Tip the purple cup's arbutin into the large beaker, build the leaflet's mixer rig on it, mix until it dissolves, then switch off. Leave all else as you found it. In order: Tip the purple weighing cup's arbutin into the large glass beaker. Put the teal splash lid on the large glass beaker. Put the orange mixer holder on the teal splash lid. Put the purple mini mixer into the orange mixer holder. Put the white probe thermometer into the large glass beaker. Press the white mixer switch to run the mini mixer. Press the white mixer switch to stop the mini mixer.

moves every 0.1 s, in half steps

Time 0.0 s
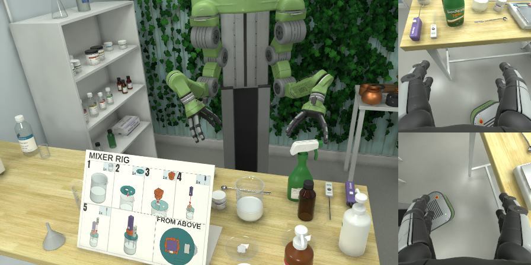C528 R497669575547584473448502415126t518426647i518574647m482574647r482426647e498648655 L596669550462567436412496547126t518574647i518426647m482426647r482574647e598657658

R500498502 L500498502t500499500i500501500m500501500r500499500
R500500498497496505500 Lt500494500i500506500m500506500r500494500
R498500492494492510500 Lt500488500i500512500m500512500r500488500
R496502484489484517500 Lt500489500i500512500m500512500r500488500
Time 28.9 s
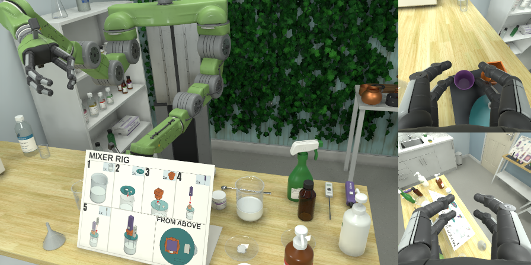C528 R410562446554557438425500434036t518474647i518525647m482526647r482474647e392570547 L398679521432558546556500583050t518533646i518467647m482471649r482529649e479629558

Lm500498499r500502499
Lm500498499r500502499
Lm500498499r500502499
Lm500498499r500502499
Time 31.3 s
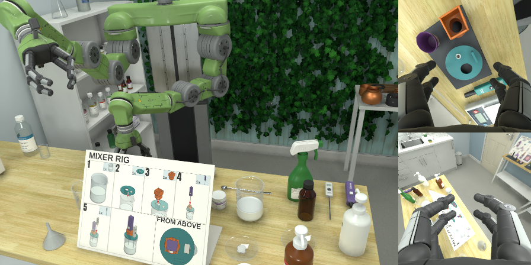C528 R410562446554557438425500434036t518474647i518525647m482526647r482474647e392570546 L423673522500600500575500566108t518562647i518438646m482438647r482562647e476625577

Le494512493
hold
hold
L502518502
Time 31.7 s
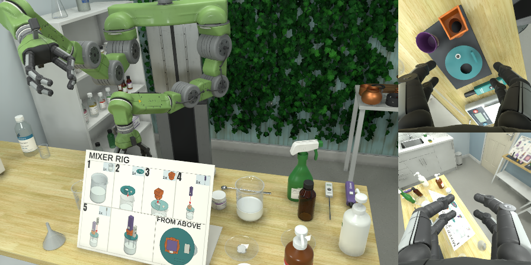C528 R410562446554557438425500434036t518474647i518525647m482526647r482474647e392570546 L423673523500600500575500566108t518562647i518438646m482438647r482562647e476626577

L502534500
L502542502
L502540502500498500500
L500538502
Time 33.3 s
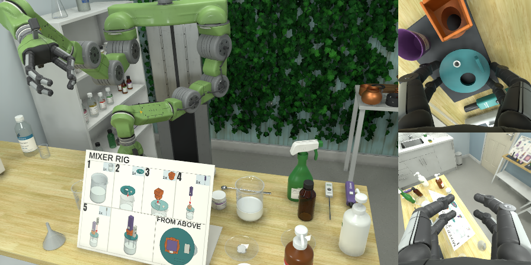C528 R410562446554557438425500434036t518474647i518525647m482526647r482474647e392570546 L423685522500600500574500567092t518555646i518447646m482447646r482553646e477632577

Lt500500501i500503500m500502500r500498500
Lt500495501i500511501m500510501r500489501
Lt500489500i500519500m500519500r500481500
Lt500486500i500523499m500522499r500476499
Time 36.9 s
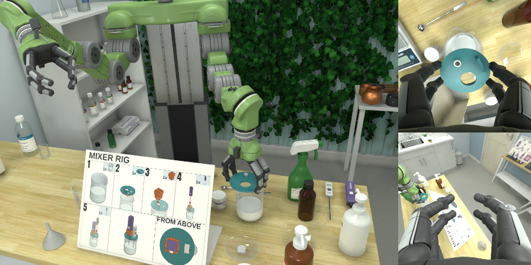C528 R410562446554557438425500434036t518474647i518525647m482526647r482474647e392570547 L523651458500600500577500436087t519553647i518450647m482450647r482552647e516606534

Lt500499500i500505500m500504500r500494500
Lt499500500i500503500m500502500r500495500
Lm500501500r500496500
L497498503t500501500i500502500r500497500
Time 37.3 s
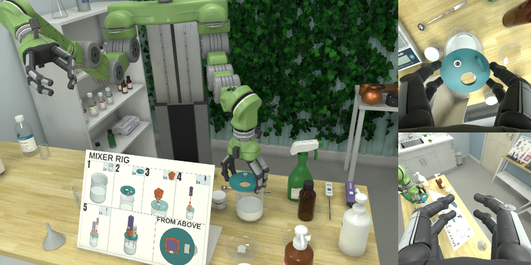C528 R410562446554557438425500434036t518474647i518525647m482526647r482474647e392570547 L522651458500600500577500436089t518554647i518449646m482449647r482553646e516606534

Lm500501500
L497498505
Lt500498500i500504501m500504501r500494501
Lt500496500i500506501m500506501r500492501
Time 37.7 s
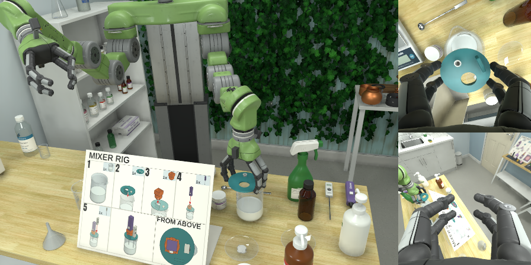C528 R410562446554557438425500434036t518474647i518525647m482526647r482474647e392570547 L522652458500600500577500436090t519555647i518449647m482449647r482553646e516606534

L499496504t500496500i500508500m500507500r500491500
L505500511t500494500i500511500m500510500r500487500
L514504524t500494500i500512500m500511500
L520508534t500495500i500510500m500509500r500488500
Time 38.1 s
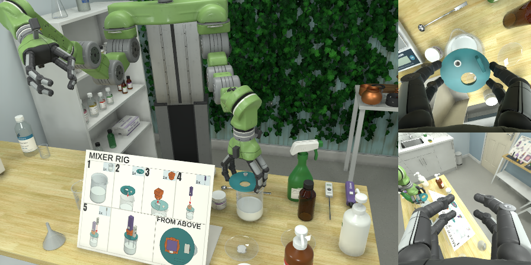C528 R410562446554557438425500434036t518474647i518525647m482526647r482474647e392570547 L523652460500600500577500436087t519553647i518450647m482450647r482552646e516608536

L521508536t500497500i500508500m500507500r500491500
L515510527t500499500i500505500m500504500r500493500
L507512515t500499500i500504500m500503500r500495500
L501516506t499500500i500503500m500502500r500496501
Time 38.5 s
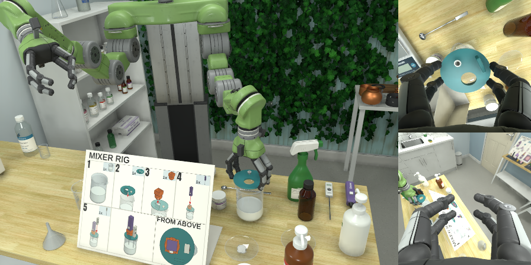C528 R410562446554557438425500434036t518474647i518525647m482526647r482474647e392570547 L526654465500600500577500436089t519554647i518449647m482450647r482553646e518612540

L498518502i500502500m500501500
L498516502r500497500
L499516504t500499500r500496500
L501512504t500498500i500505500m500504500r500493500
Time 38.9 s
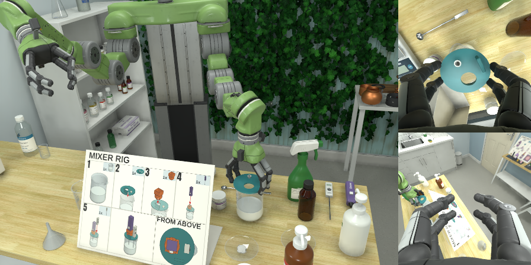C528 R410562446554557438425500434036t518474647i518525647m482526647r482474647e392570547 L526658465500600500577500436090t518554647i518449647m482449647r482553646e517615540

Lt500497500i500506500m500506500r500492500
Li500507500
Li500506500m500505500
Lt500499500i500504500m500503500r500495500
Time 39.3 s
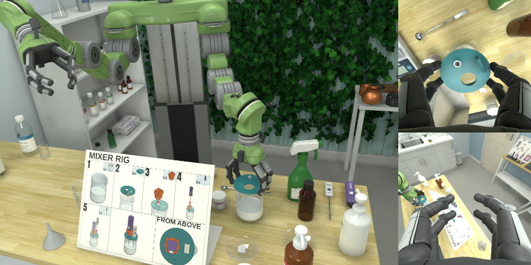C528 R410562446554557438425500434036t518474647i518525647m482526647r482474647e392570547 L526659465500600500577500436089t518554646i518449646m482450647r482552646e518615540

L499500504i500502500m500502500r500497500
Lt500499500i500501500m500501500r500500501
Lt500501500i500499500m500499500r500501500
Lt500502500i500498500m500498500r500501500
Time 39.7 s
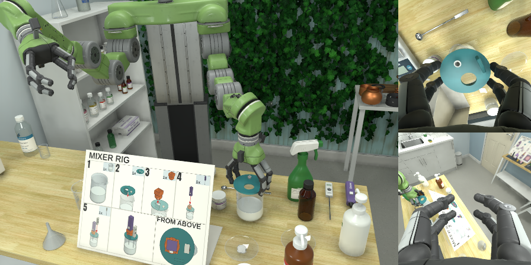C528 R410562446554557438425500434036t518474647i518525647m482526647r482474647e392570547 L526659465500600500577500436090t518554646i518449646m482449647r482554646e517615540

Lt500503500i500498500m500497500r500502500
Lt500503500i500497500m500497500r500503500
Lt500507500i500491500m500491500r500508500
hold
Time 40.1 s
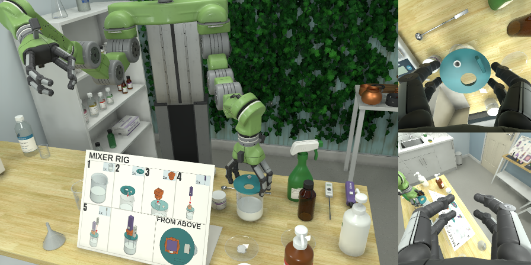C528 R410562446554557438425500434036t518474647i518525647m482526647r482474647e392570547 L526659465500600500577500436099t518559646i518444646m482444647r482558646e517615540

Lt500503500m500494500
hold
Li500499500
Lm500499500
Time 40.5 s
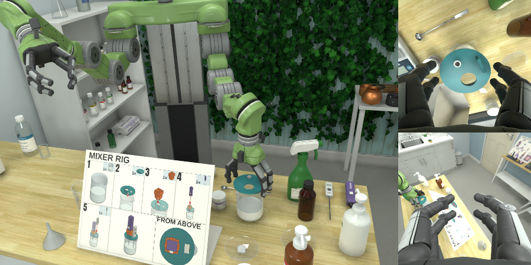C528 R410562446554557438425500434036t518474647i518525647m482526647r482474647e392570547 L526659465500600500577500436108t518562646i518439646m482439647r482562646e517615540

hold
hold
hold
hold
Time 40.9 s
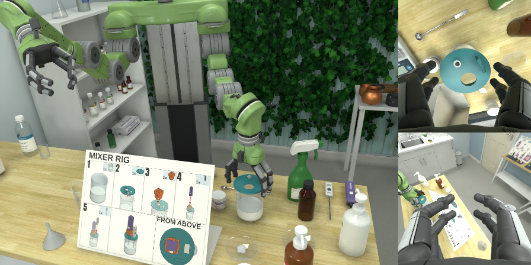C528 R410562446554557438425500434036t518474647i518525647m482526647r482474647e392570547 L526659465500600500577500436108t518562646i518438646m482438647r482562646e517615540

L501482504
L501466504
L498460502
L499466504
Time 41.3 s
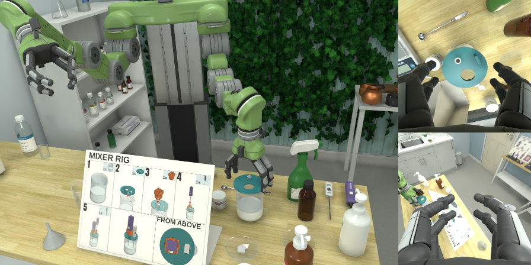C528 R410562446554557438425500434036t518474647i518525647m482526647r482474647e392570547 L526654465500600500577500436108t518562646i518438646m482438647r482562646e518612540

L499478504
hold
hold
hold
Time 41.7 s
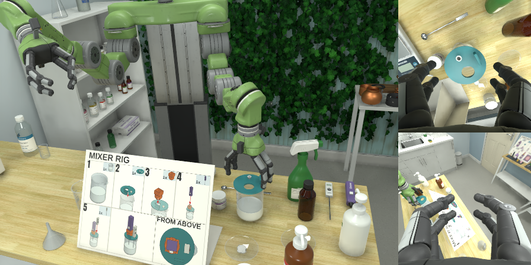C528 R410562446554557438425500434036t518474647i518525647m482526647r482474647e392570547 L526652465500600500577500436108t518562646i518438646m482438647r482562646e518610539

L483480496502496502500t500494500i500506500m500505500r500494500
L458462489505488505500t500488500i500512500m500511500r500488500
L427456488509478510500t500489500i500513500m500512500r500487500
L401464496512468516500t500493500i500512500m500512500r500487500
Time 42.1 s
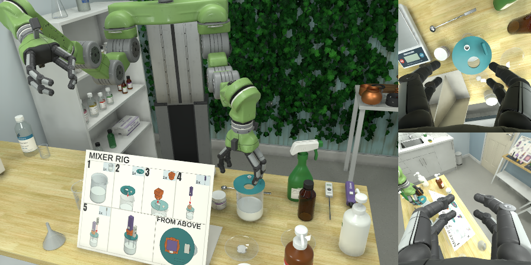C528 R410562446554557438425500434036t518474647i518525647m482526647r482474647e392570547 L518646463496600504582505443088t518552646i518448646m482447647r482552646e515601536

L383480508515462519500t500496500i500513500m500512500r500487500e465456483
L378500522518456523500t500496500i500512500m500512500r500487500e465490492
L380522534522452524500t500494500i500511500m500512500r500489500e469516499
L384534539524450523500t500492500i500505500m500505500r500495500e470530505
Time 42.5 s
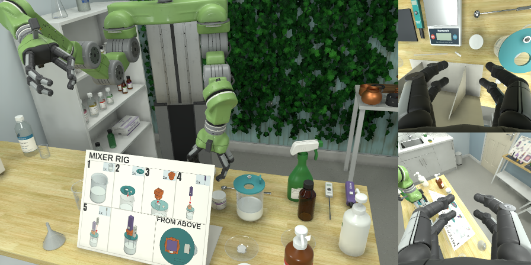C528 R410562446554557438425500434036t518474647i518525647m482526647r482474647e392570547 L492645466479597513593523473068t518546646i518462646m482461647r482537646e507597535

L387540544528450522500t500491500i500504500m500505500r500497500e474540510
L388542550532450521500t500495500i500501500m500501500r500499500e475546516
L392544558536450521500t500497500i500508499m500509499r500492499e476546520
L394542565539452518500t500498500i500501500m500501500r500499500e478550528
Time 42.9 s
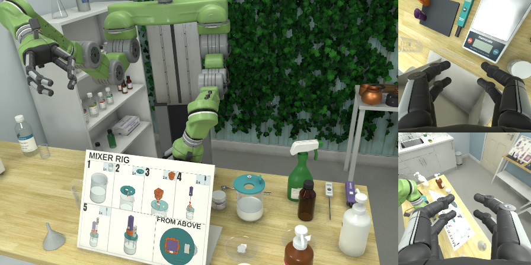C528 R410562446554558438425500434036t518474647i518525647m482526647r482474647e392570547 L468654476460589522591538514056t518538646i518467646m482466647r482533646e502606539

L398538573540454515500t500497500i500503500m500503500r500497500e477552534
L401534580540456513500t500497500i500497501m500497500r500503501e479560544
L407528587540458511500m500498500e482558553
L413522594541460509500i500498500
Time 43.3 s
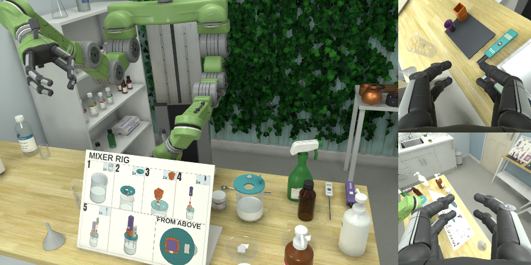C528 R410562446554557439425500434036t518474647i518525647m482526647r482474647e392570547 L446661492444577530577535553052t518535647i518467647m482467647r482533647e497617549

L416516599540464505500t500499500r500501500
L419514605538466504500
L422510606536466504500
L424508606536466504500
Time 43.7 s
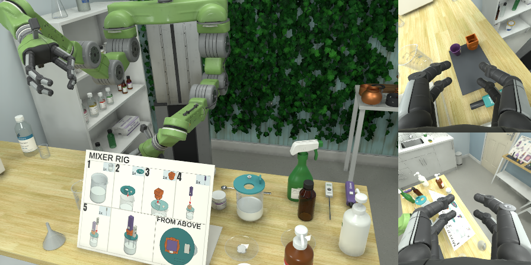C528 R410562446554557439425500434036t518474647i518525647m482526647r482474647e392570547 L429663514434567534559518579052t518534647i518466647m482466647r482534647e495625566

L432504596532466505500
L443504583526468506500
L459502561520476506500
L474502539513484503500e505524532
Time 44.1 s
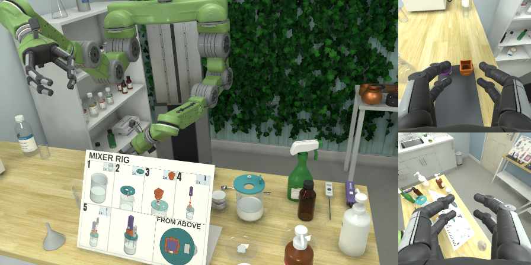C528 R410562446554557438425500434036t518474647i518525647m482526647r482474647e392570547 L416664530425559531539502592052t518534647i518466647m482466647r482534647e496630581

L488500519507492503500
hold
hold
hold
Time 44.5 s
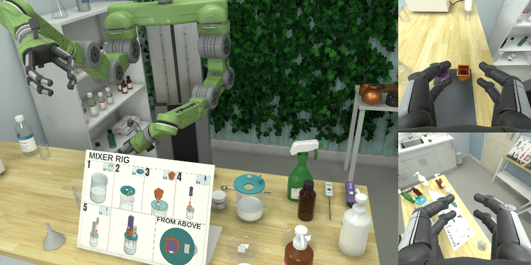C528 R410562446554557438425500434036t518474647i518525647m482526647r482474647e392570546 L414664532424557530536500593052t518534647i518466647m482466647r482534647e496632584

hold
hold
hold
L505500503
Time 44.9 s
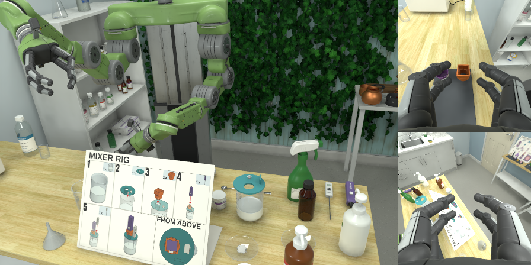C528 R410562446554557438425500434036t518474647i518525647m482526647r482474647e392570546 L414664533424557530536500593052t518534647i518466647m482466647r482534647e496632584

hold
hold
hold
L487514505
L473530508500498500500
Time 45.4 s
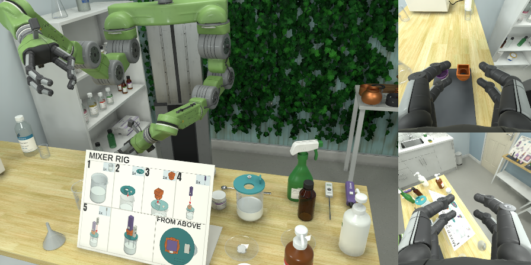C528 R410562446554557438425500434036t518474647i518525647m482526647r482474647e392570546 L413665533424557530536500593052t518534647i518466647m482466647r482534647e496633584

L466538512
L464534514
L468528513
L474522512
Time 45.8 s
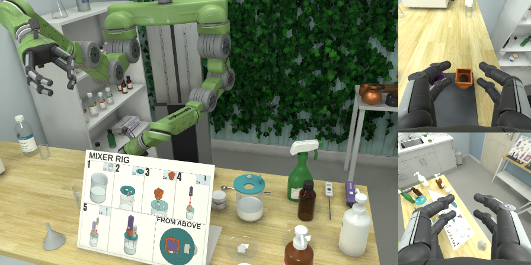C528 R410562446554557438425500434036t518474647i518525647m482526647r482474647e392570546 L406673535423557529536500593052t518534647i518466647m482466647r482534647e493636584

L485510507
hold
hold
hold
hold
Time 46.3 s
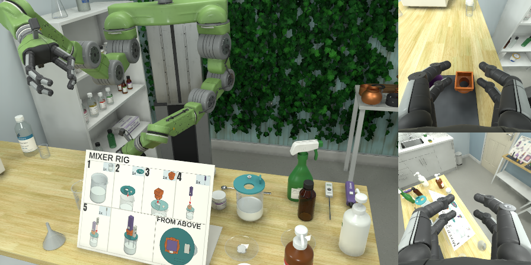C528 R410562446554557438425500434036t518474647i518525647m482526647r482474647e392570546 L404675536423557529535500594052t518534647i518466647m482466647r482534647e493636584

hold
L502498502
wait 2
Lm500504501r500495501
Lr500496501
Lm500504501r500496501
Lm500504501r500496501
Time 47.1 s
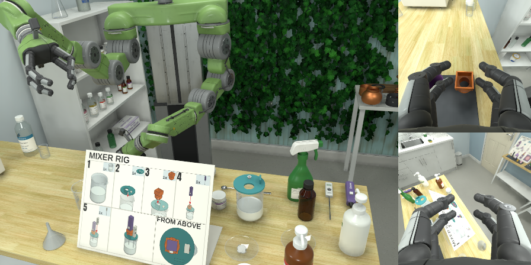C528 R410562446554557438425500434036t518474647i518525647m482526647r482474647e392570546 L404675536423557529535500594052t518534647i518466647m482470647r482530648e493636584

Lm500504501r500496501
Lm500504501r500496501
Lm500505501r500495501
Lm500505500r500494500
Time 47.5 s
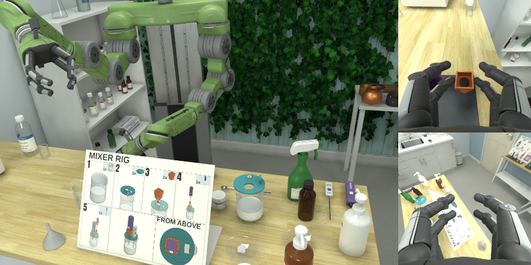C528 R410562446554557438425500434036t518474647i518525647m482526647r482474647e392570546 L404675536423557529535500594052t518534647i518466647m482474649r482526649e493636584

Lm500506500r500493500
Lm500507499r500492499
hold
hold
L502474502
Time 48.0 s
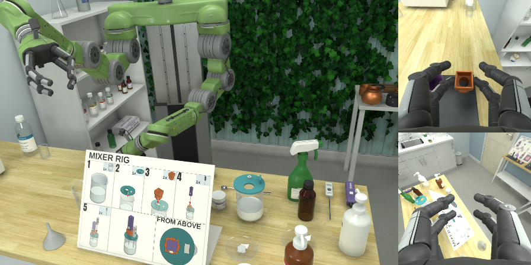C528 R410562446554557438425500434036t518474647i518525647m482526647r482474647e392570546 L404674536423557529535500594052t518534647i518466647m482475649r482524650e493636584

L508450498500498500500
L532436480500486498500
L560436459499474496500
L582442444501464496500
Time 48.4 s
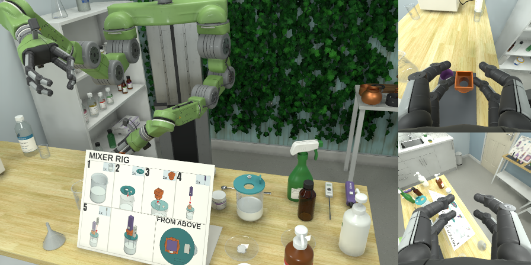C528 R410562446554557438425500434036t518474647i518525647m482526647r482474647e392570546 L412661529421559519523500597052t518534647i518466647m482475649r482524650e496633586

L592452434502458498500
L597460431502458498500
L599462430501458496500
L599464430501458496500
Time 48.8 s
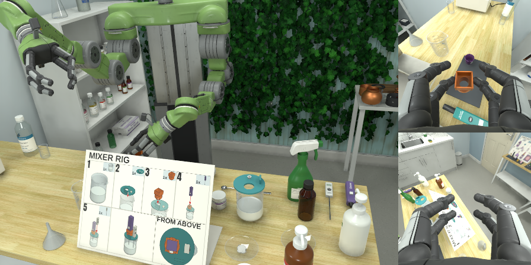C528 R410562446554557438425500434036t518474647i518525647m482526647r482474647e392570546 L432653513421560495492498600052t518534647i518466647m482475649r482524650e503630589

L597466431502458498500
L599466432502458498500
L602466434500458498500
L604466433500458498500
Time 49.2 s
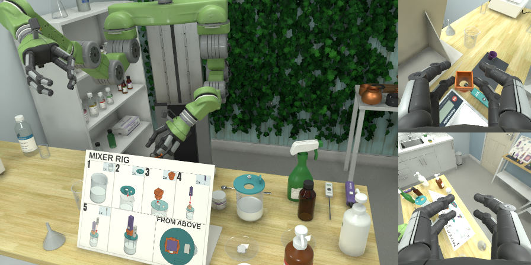C528 R410562446554557438425500434036t518474647i518525647m482526647r482474647e392570546 L453646498426561472463498593052t518534647i518466647m482475649r482524650e507630589

L604468435500458500500
L605470437498456500500
L605472439498456498500
L608474442498456498500
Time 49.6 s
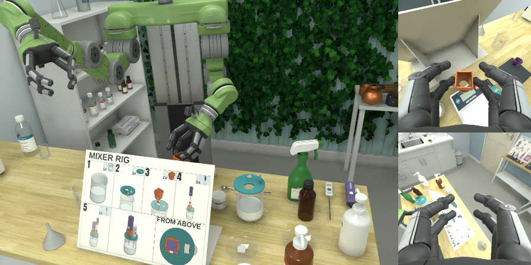C528 R410562446554557438425500434036t518474647i518525647m482526647r482474647e392570546 L475640483438561451436498577052t518534647i518466647m482475649r482524650e510629587

L608476444496456501500
L611482446496454501500
L613486447496452499500
L614496451496452499500
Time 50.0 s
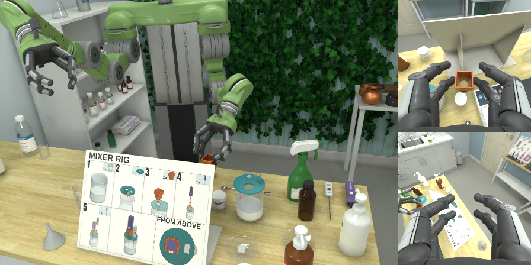C528 R410562446554557438425500434036t518474647i518525647m482526647r482474647e392570546 L499636471457560432415499553052t518534647i518466647m482475649r482524650e513628585

L612502454494452501500
L607512457494454499500
L596518464496458499500
L576522474498466498500
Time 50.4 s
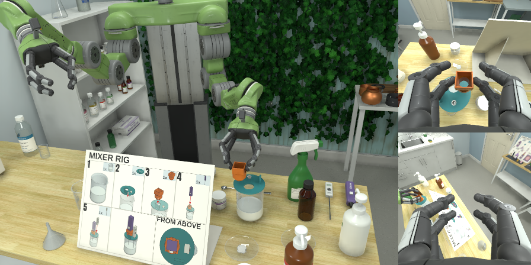C528 R410562446554557438425500434036t518474647i518525647m482526647r482474647e392570546 L521639462480558421403499524052t518534647i518466647m482475649r482524650e516630582

L554520484498476498500
L527510492498488498500
hold
hold
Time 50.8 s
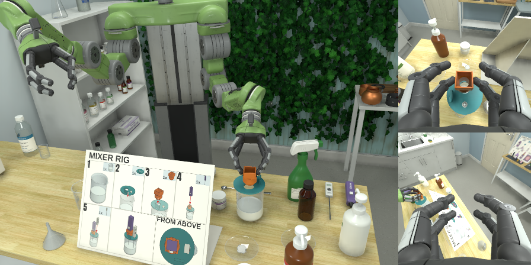C528 R410562446554557438425500434036t518474647i518525647m482526647r482474647e392570547 L526641460486557419401500517052t518534647i518466647m482475649r482524650e517631582

hold
hold
hold
L498500502
L497500503
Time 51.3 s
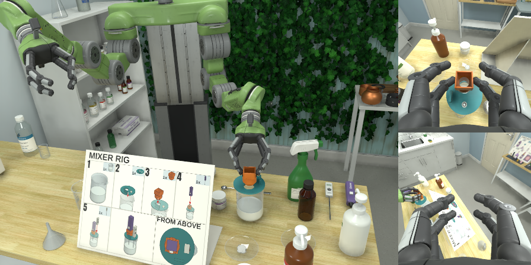C528 R410562446554557438425500434036t518474647i518525647m482526647r482474647e392570546 L526641460486557419401500517052t518534647i518466647m482475649r482524650e517631582

hold
hold
L500498502
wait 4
L499506504
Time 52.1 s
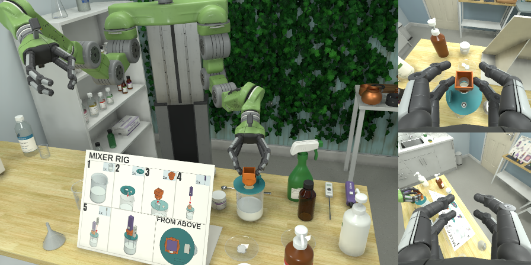C528 R410562446554557438425500434036t518474647i518525647m482526647r482474647e392570546 L526641460486557419401500517052t518534647i518466647m482475649r482524650e517631582

L499514506502500502500e500510500
L499516506
L501512504
L500512502
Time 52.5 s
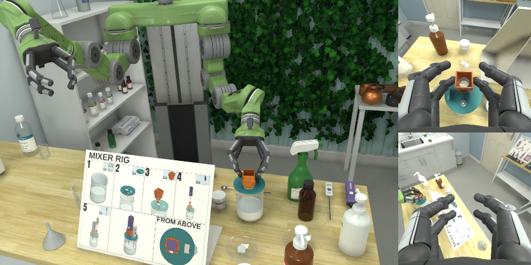C528 R410562446554557438425500434036t518474647i518525647m482526647r482474647e392570546 L526644460486558420401499517052t518534647i518466647m482475649r482524650e516633582

L500512502
L498510502
L499508504
L501506504
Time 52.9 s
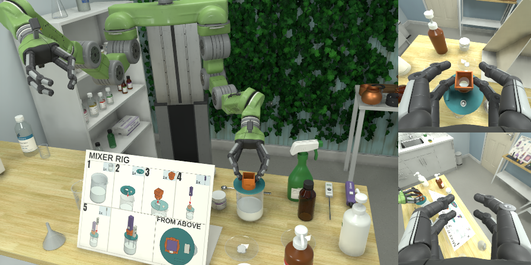C528 R410562446554557438425500434036t518474647i518525647m482526647r482474647e392570546 L526647460486558420401499517052t518534647i518466647m482475649r482524650e516634583

hold
Le499512496
hold
hold
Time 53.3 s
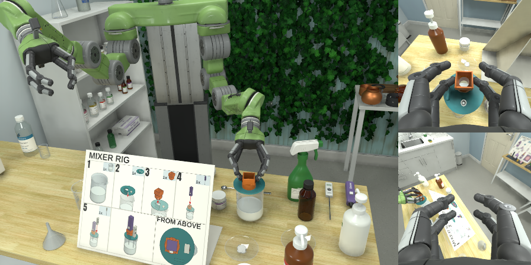C528 R410562446554557438425500434036t518474647i518525647m482526647r482474647e392570546 L526647461486558420401499517052t518534647i518466647m482475649r482524650e516634583

Lm500493500r500507500
hold
Lm500493500r500507500
Lm500495499r500505499
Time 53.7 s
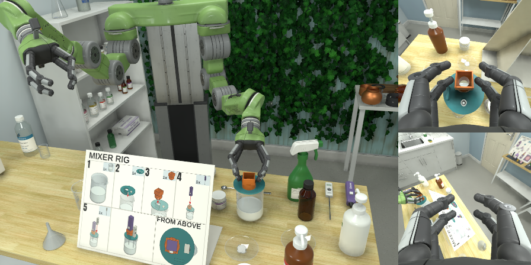C528 R410562446554557438425500434036t518474647i518525647m482526647r482474647e392570546 L526648460486558420401499517052t518534647i518466647m482469649r482530650e516635583

Lm500496499r500504499
Lm500497499r500504499
Lm500498499r500503499
Lm500499499r500502499
